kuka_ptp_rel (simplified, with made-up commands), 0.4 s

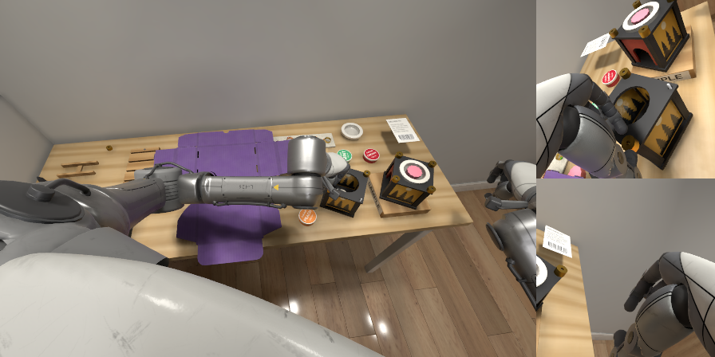R joints 12 43 -22 121 9 -67 42, 625 -335 993, 30 -6 -95, 95 0 31, 14, tips 16 29 122, 18 72 124, 7 47 80, -11 43 71. L joints 31 28 -58 120 15 -81 49, 528 21 912, -1 0 -100, -89 45 1, 12, tips 16 -31 122, 18 -71 124, 7 -47 80, -11 -44 71. Torso joints 824. Base. Head 24 56. Camera 120 28 1510, 51 23 -83, 40 -92 0

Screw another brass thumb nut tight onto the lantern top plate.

R: PTP_REL {A1 0.09, A2 -0.06, A3 -0.08, A4 -0.01, A5 -0.07, A6 -0.10, A7 0.01}
L: PTP_REL {A1 -2.79, A2 -8.76, A3 0.59, A4 -4.29, A5 -13.47, A6 -14.11, A7 15.46}
L: GRIP(11.6)
